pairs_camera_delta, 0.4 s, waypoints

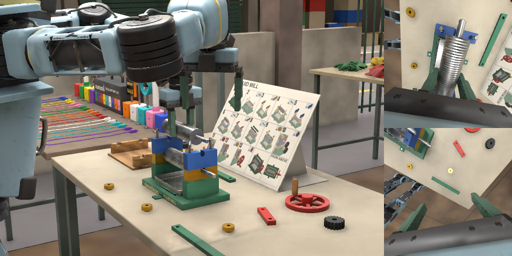R 42 -51 1225, 1 97 22, 96 5 -27, 106. L -30 9 1573, 1 97 22, 87 -12 48, 43. Base. Camera 544, -2 -97 -23

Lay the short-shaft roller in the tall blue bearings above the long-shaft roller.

R: position x=+0 y=+0 z=+0 rotation rx=+0.0 ry=+0.0 rz=-0.1 | L: position x=+1 y=+7 z=-2 rotation rx=+0.6 ry=-0.1 rz=+0.3 grip=-10 | base forward=+0 left=+0 turn_left=+0.0
